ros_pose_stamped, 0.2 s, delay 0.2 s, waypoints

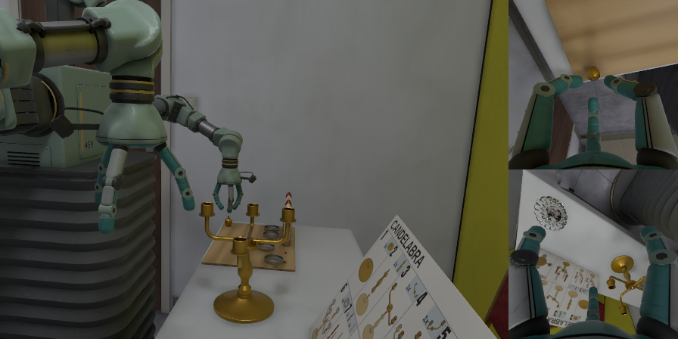R 328 -328 309, 0 0 -100, 0 100 0, 142, tips 0 -82 147, 71 41 147, -71 41 147. L 337 499 83, 0 0 -100, 29 -96 0, 38, tips 0 27 147, 23 -13 147, -23 -13 146. Base. Camera 551 -845 464, -9 98 -17, 99 10 4
right_pose: {position: {x: 0.3285, y: -0.3278, z: 0.3093}, orientation: {x: 0.000, y: -1.000, z: 0.000, w: 0.001}}
right_gripper: {position: 0.1421}
right_thumb: {thumb_x: 0.0000, thumb_y: -0.0818, thumb_z: 0.1467}
right_index: {index_x: 0.0707, index_y: 0.0408, index_z: 0.1467}
right_middle: {middle_x: -0.0707, middle_y: 0.0408, middle_z: 0.1467}
left_pose: {position: {x: 0.3366, y: 0.4993, z: 0.0832}, orientation: {x: 0.989, y: 0.148, z: -0.002, w: 0.000}}
left_gripper: {position: 0.0377}
left_thumb: {thumb_x: 0.0000, thumb_y: 0.0272, thumb_z: 0.1468}
left_index: {index_x: 0.0230, index_y: -0.0133, index_z: 0.1466}
left_middle: {middle_x: -0.0231, middle_y: -0.0135, middle_z: 0.1464}
base: {forward: 0.0000, left: 0.0000, turn_left: 0.000}

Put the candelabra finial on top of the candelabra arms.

right_pose: {position: {x: 0.3287, y: -0.3282, z: 0.3090}, orientation: {x: 0.000, y: -1.000, z: 0.000, w: 0.001}}
left_pose: {position: {x: 0.3382, y: 0.4988, z: 0.0420}, orientation: {x: 0.990, y: 0.141, z: -0.002, w: 0.003}}
left_gripper: {position: 0.0380}
left_thumb: {thumb_x: 0.0000, thumb_y: 0.0272, thumb_z: 0.1469}
left_index: {index_x: 0.0233, index_y: -0.0136, index_z: 0.1467}
left_middle: {middle_x: -0.0229, middle_y: -0.0138, middle_z: 0.1466}
base: {forward: 0.0007, left: -0.0003, turn_left: 0.001}
